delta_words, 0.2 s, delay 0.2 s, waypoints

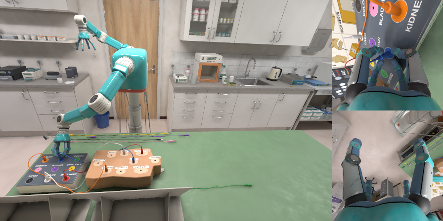R -683 177 1420, 1 100 0, 9 0 -100, 126, tips 0 -73 123, 72 0 123, 0 72 123, -72 0 123. L -597 691 684, 5 77 -64, -86 36 36, 28, tips 0 20 123, 21 0 123, 0 -21 124, -20 0 123. Base. Camera 1625, 2 47 88, 100 -5 0

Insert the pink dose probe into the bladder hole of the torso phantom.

R down 1t500500500m500500500 L up 50 away 30 tipnear 1 close 1t500500500i500500500m500500499r500500500 B500500500
